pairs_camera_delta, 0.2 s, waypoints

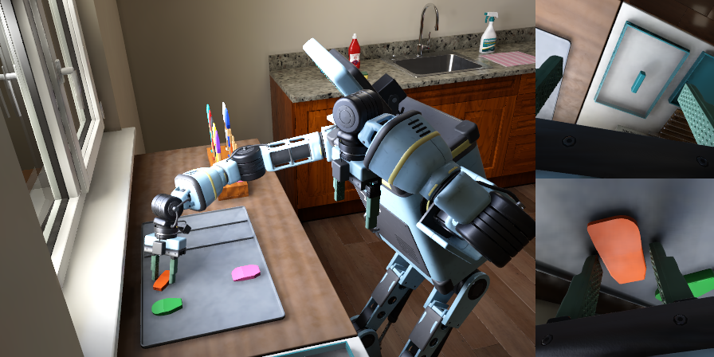R -302 287 1380, -7 99 10, 95 10 -31, 46. L 178 60 973, 6 88 47, 38 41 -83, 110. Base. Camera 903, -6 -88 -47

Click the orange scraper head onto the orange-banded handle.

R: position x=+0 y=+0 z=+0 rotation rx=-0.5 ry=+0.1 rz=-0.1 grip=-40 | L: position x=+0 y=+0 z=+0
